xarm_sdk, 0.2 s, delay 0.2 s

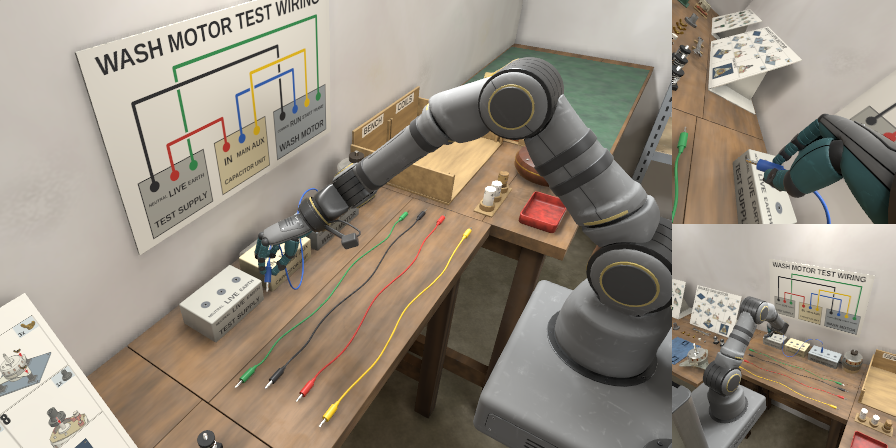R 586 143 149, 23 26 -94, 59 73 35, 2, tips 15 28 104, 14 48 106, 6 37 57. Base. Camera 109 621 742, 46 -66 -60, -83 -56 0
arm.set_servo_cartesian([586.0, 143.1, 149.2, 159.7, 0.8, 140.7])
arm.set_gripper_position(22)
arm.move_thumb(14.6, 27.5, 104.2)
arm.move_index(13.6, 47.8, 105.8)
arm.move_middle(5.6, 36.7, 56.8)
base.move(0.0, 0.0, 0.0)

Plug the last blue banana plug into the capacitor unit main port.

arm.set_servo_cartesian([587.9, 58.4, 149.8, 168.4, 27.8, 161.1])
arm.set_gripper_position(0)
arm.move_thumb(14.5, 31.4, 103.3)
arm.move_index(14.1, 42.6, 103.8)
arm.move_middle(5.6, 36.7, 57.0)
base.move(0.2, -0.3, 0.0)
